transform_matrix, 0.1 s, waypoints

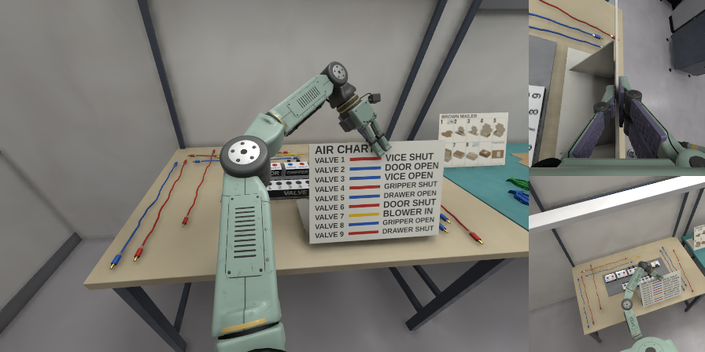R 747 -325 273, -32 -65 -69, -87 -8 49, 3. Base. Camera 244 2 515, 82 3 -57, 3 -100 0
matrix: 0.375 -0.869 -0.323 0.747 -0.755 -0.084 -0.650 -0.325 0.537 0.488 -0.688 0.273; gripper: 0.003
base: 0.000 0.000 0.000

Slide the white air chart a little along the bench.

matrix: 0.385 -0.863 -0.326 0.747 -0.750 -0.086 -0.656 -0.332 0.538 0.497 -0.681 0.267; gripper: 0.000
